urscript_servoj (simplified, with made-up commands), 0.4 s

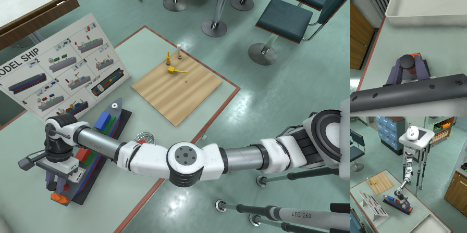R joints -36 96 107 39 122 87 -95, 909 383 1003, 0 75 -66, 100 0 0, 27. Torso joints 672. Base. Camera 556 268 1625, 13 -40 -91, -92 -38 3
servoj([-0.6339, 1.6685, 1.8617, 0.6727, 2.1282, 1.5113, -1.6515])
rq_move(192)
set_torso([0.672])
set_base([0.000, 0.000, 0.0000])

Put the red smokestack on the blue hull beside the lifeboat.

servoj([-0.6320, 1.6539, 1.8671, 0.6699, 2.1334, 1.5016, -1.6616])
rq_move(221)
set_base([0.000, 0.000, -0.0001])
